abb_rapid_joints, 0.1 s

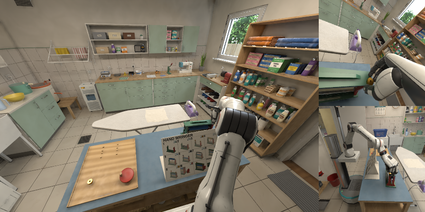R joints 43 36 76 -1 37 -23, 646 -489 203, -1 0 -100, 82 -57 -1, 29, tips 27 41 177, 30 94 178, 2 87 178, -14 60 88, -31 58 79. Torso joints 587. Base. Camera 30 135 816, 83 -18 -53, -21 -98 0
MoveAbsJ [42.7,35.6,76.3,-1.0,36.9,-23.0], vmax, fine, tool0;
g_MoveTo 28.5;
Set_thumb [26.8,40.6,176.6];
Set_index [30.5,93.7,177.8];
Set_middle [2.2,87.2,178.2];
Set_ring [-14.0,59.5,88.3];
Set_little [-31.1,58.2,79.3];
Set_torso [587.3];
Set_base [0.0,0.0,0.0];

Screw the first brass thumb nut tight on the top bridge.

MoveAbsJ [42.8,35.6,76.4,-0.9,36.8,-23.1], vmax, fine, tool0;
g_MoveTo 27.6;
Set_thumb [9.8,41.6,176.6];
Set_index [43.5,84.7,177.8];
Set_middle [16.2,95.2,178.2];
Set_ring [-14.1,59.5,88.6];
Set_little [-30.8,58.2,79.3];
Set_base [0.1,0.1,0.0];
